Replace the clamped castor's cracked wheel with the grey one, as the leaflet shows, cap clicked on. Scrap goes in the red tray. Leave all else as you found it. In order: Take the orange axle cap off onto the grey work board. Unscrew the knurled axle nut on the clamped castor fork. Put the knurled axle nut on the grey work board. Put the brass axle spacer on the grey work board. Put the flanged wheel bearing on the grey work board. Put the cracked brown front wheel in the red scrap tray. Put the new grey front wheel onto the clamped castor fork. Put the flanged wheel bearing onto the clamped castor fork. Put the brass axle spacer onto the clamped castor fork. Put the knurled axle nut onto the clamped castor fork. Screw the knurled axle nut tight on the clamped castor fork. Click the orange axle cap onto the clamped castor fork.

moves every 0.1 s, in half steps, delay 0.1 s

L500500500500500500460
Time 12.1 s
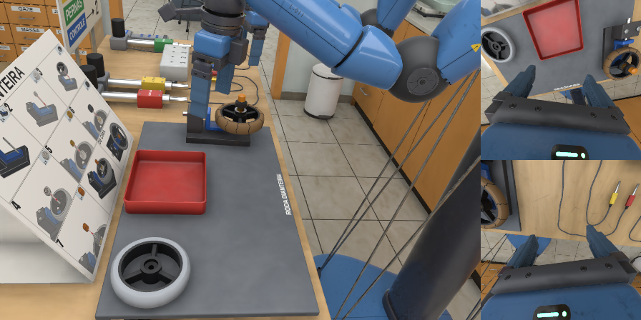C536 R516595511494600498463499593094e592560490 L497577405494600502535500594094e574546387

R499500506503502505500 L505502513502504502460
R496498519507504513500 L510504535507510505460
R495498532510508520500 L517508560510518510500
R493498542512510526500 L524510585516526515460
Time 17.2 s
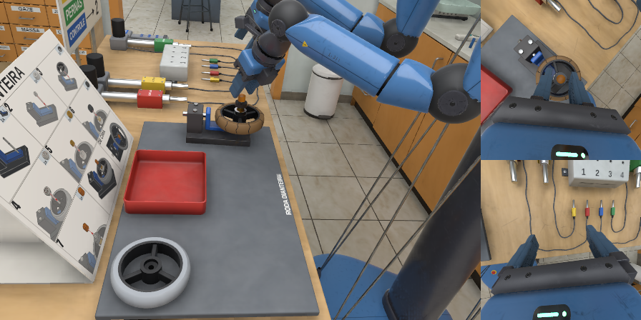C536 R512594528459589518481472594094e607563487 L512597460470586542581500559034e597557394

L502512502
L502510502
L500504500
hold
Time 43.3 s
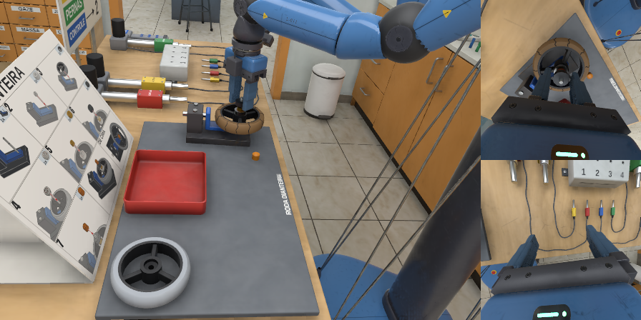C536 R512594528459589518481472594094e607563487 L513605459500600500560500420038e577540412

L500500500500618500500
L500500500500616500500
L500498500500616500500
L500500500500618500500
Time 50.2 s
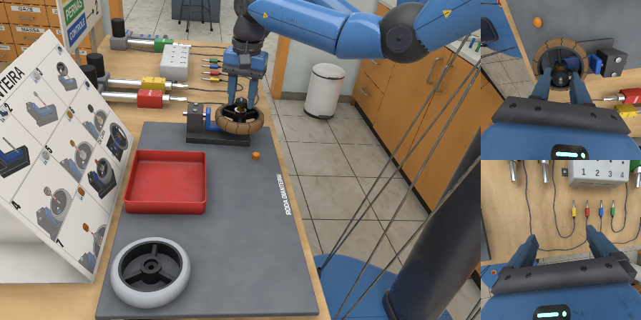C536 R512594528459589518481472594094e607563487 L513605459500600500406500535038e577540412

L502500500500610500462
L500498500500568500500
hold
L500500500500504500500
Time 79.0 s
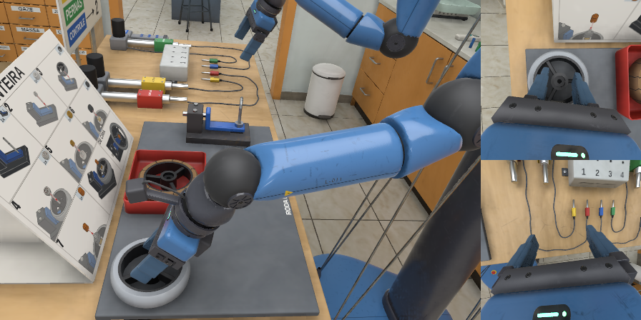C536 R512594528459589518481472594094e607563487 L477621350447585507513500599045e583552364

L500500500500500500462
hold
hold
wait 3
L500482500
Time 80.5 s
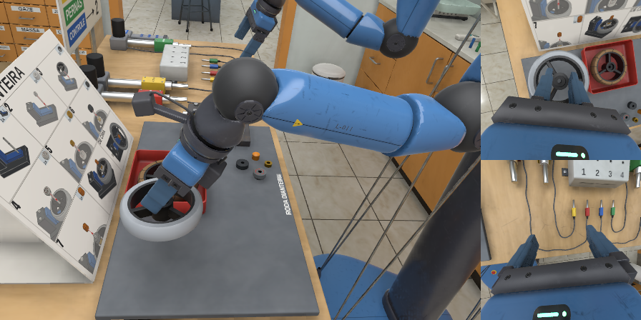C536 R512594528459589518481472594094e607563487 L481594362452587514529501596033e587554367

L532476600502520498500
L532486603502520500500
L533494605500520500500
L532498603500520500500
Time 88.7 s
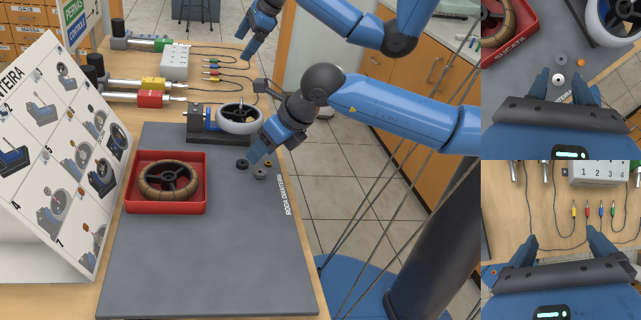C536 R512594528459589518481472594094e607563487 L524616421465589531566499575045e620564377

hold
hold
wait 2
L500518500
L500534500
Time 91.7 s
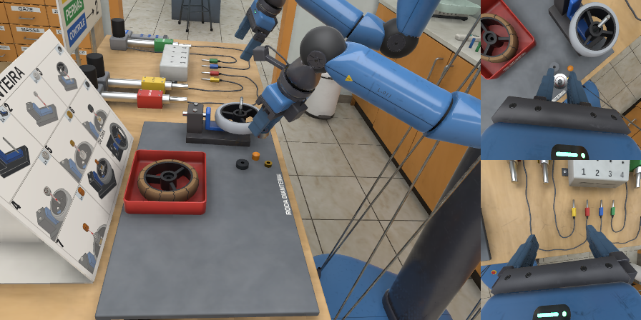C536 R513594528459589518481472594094e607563487 L522599428468589533572500570028e614563380

L470480598500512500500
L470494600500512500500
L472500598500510500500
L478504578502508500500
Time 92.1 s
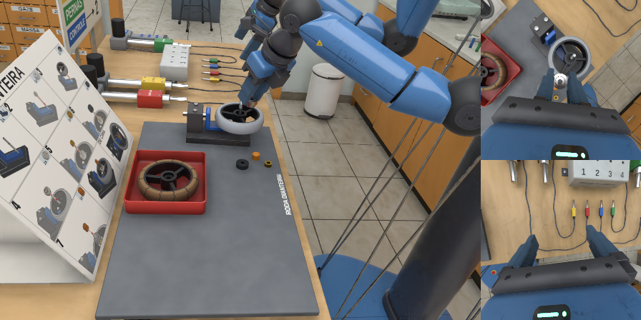C536 R512594528459589518481472594094e607563487 L516593449471589535578500563028e601559390

L485506552502506502500
L493504526
hold
hold
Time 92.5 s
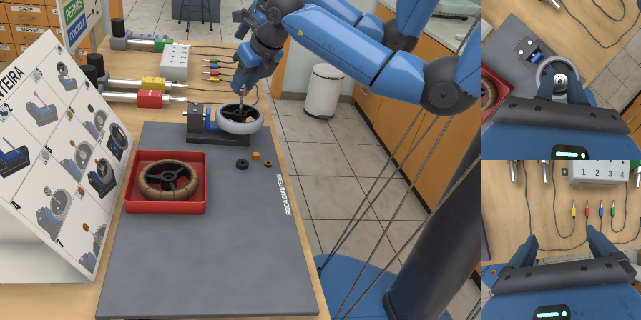C536 R512594528459589518481472594094e607563487 L512595462473589537580500559028e594555397

hold
L500504500
L500510500
L500514500
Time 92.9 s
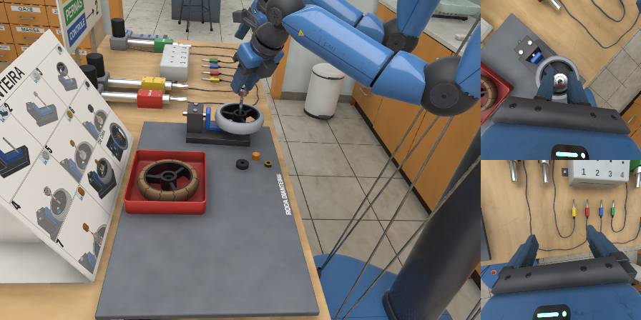C536 R512594528459589518481472594094e607563487 L512595461472589537580500559028e594555396

L500512500
L500508500
hold
hold
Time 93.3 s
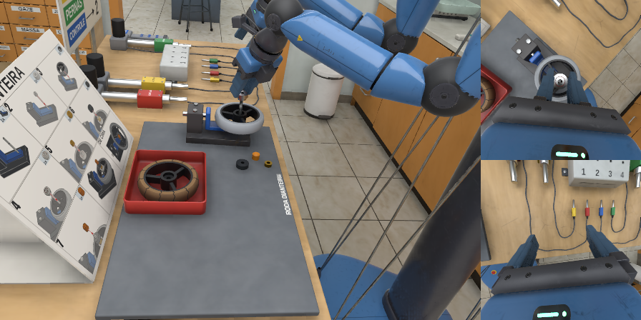C536 R512594528459589518481472594094e607563487 L512598462472589537580500559028e595556396

hold
hold
L500510500
L500520498
L502526498
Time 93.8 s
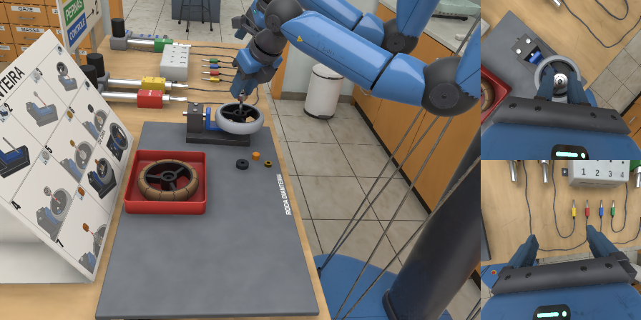C536 R512594528459589518481472594094e607563487 L512599462472589537580500559028e595556396

L502524500
L503516497
L505508495
L504504501
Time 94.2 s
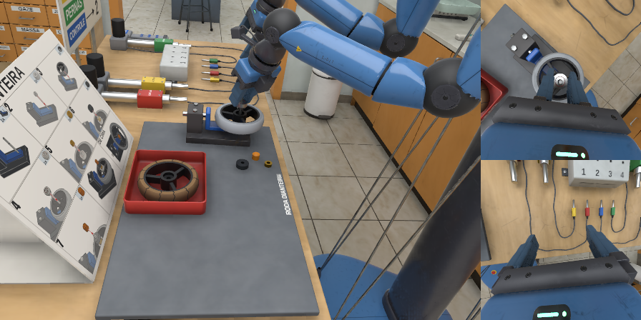C536 R512594528459589518481472594094e607563487 L512604461472589537580500559028e595556396

L503504505
L499504506500502498500
L495506505
L494504501
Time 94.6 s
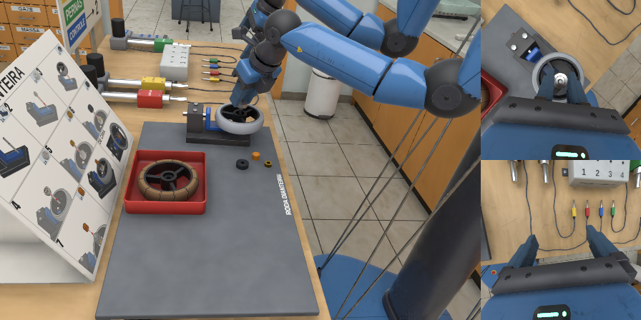C536 R512594527459589518481472594094e607563487 L512604461472589537581500559027e595556396

L495500497
L501498496
L503498495
L502500500
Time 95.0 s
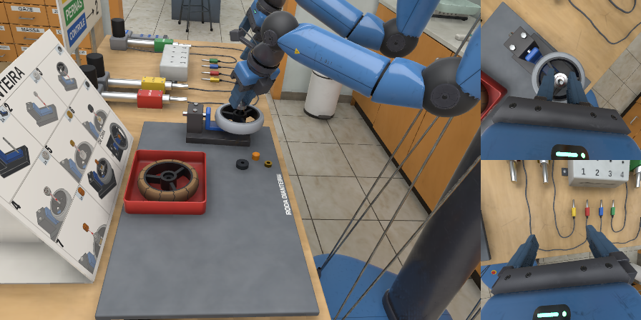C536 R513594528459589518481472594094e607563487 L512605461473589537581500559027e595556396

L500502502
hold
L500500502
hold
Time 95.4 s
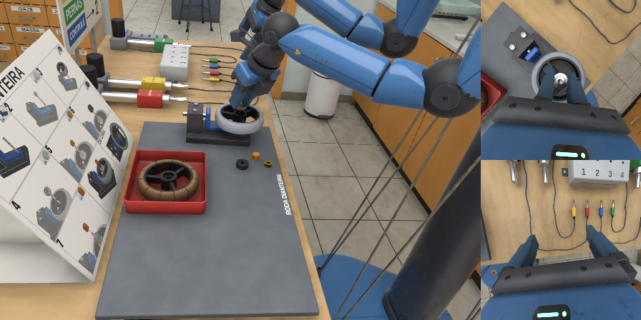C536 R512594528459589518481472594094e607563487 L512605461473589537581500559027e595556396

hold
L500506500
L500512500
L502510498
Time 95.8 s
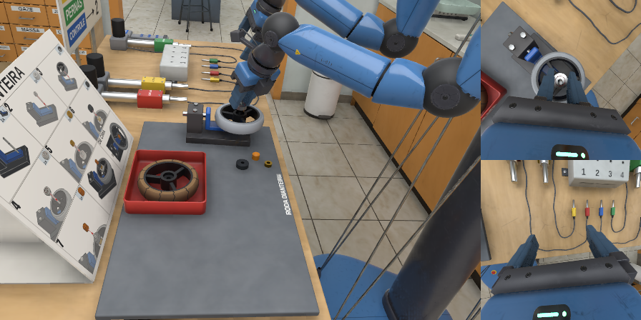C536 R512594528459589518481472594094e607563487 L512606461473589537581500559027e595556396

L503506495
L504504499
L503502505
L499502506
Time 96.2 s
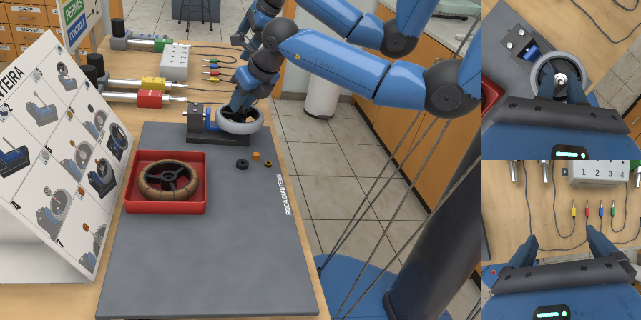C536 R512594528459589518481472594094e607563487 L512607461473589538581500559027e595556396

L495502505
L494502499
L495500497
L501500496
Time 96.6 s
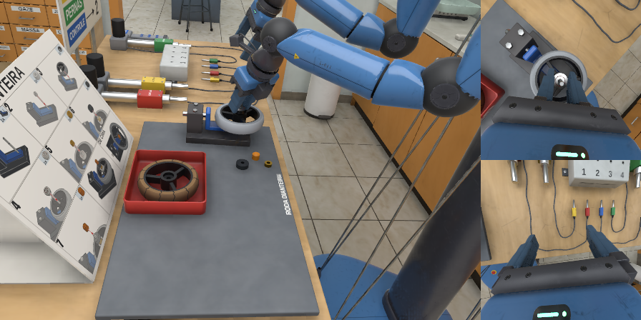C536 R512594527459589518481472594094e607563487 L512608461473589537581499559027e595556396

L503500495
L502504500
L500508502
L500506502
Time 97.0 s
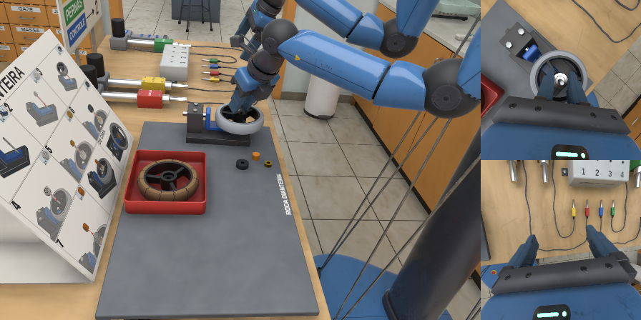C536 R512594528459589518481472594094e607563487 L512608461473589538581500559027e595556396

hold
hold
hold
L500502500500500500517
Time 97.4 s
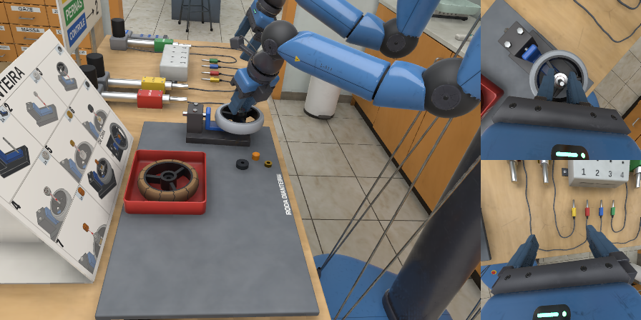C536 R512594528459589518481472594094e607563487 L512609461473589537581500559027e595556396

hold
hold
hold
hold
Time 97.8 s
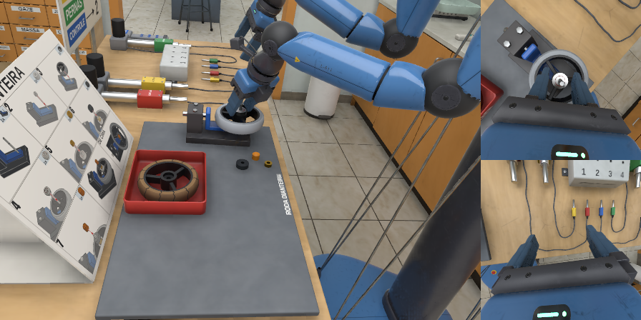C536 R512594528459589518481472594094e607563487 L512609461473589537581500559044e595556396

hold
L500490500
L500478500
L500460500
L500440500
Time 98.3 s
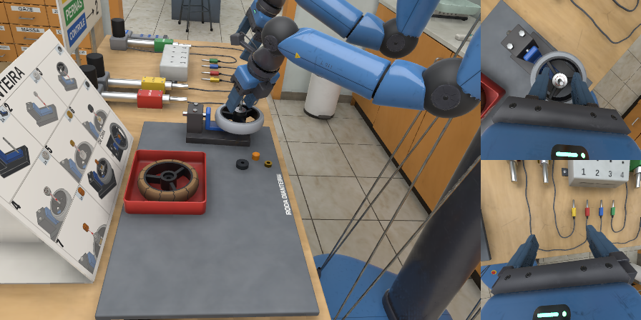C536 R512594528459589518481472594094e607563487 L512606461473589537581500559044e595556396

L512438481500498500488
L534456448500496500500
L551480422500494498500
L557496412500494498500
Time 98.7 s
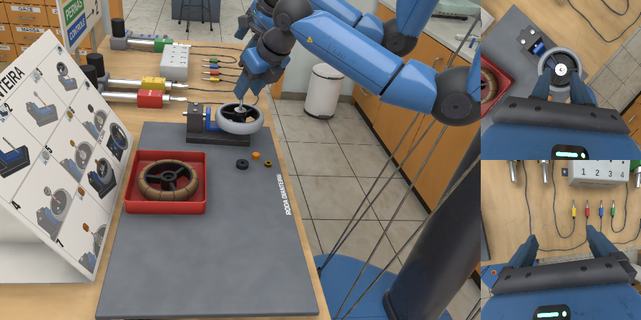C536 R512594528459589518481473594094e607563487 L517595454472589537579500561032e599558393

L553518415500494500500
L547548424500494500500
L537574443500494500500
L523592464500494500500
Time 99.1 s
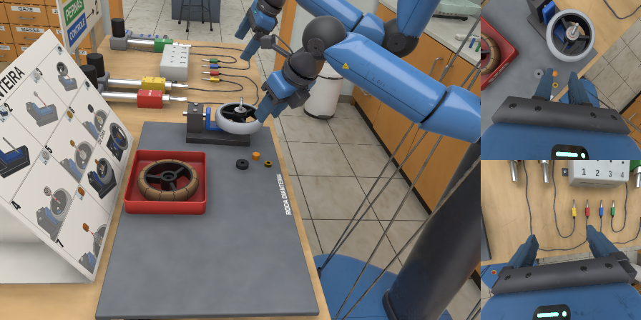C536 R513594527459589518481472594094e607563487 L528601436470589536576500564032e614563382

L512588481500494500500
L506570490500494500500
L503542495
L502518498
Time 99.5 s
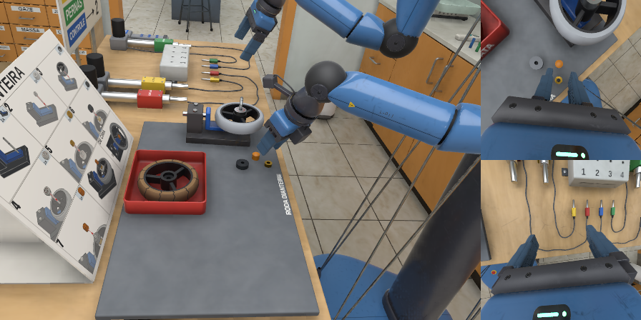C536 R512594528459589518481472594094e607563487 L530618433469588535574500567032e621564378

hold
hold
hold
hold
L500516500
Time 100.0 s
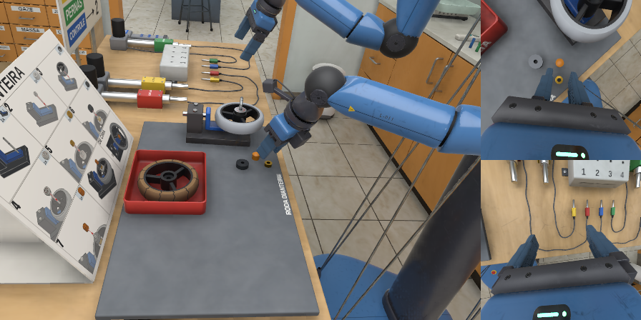C536 R512594528459589518481472594094e607563487 L530620433469588535574500568032e621564378

L500534500
L502534500
L500524500498500500500
L500512500
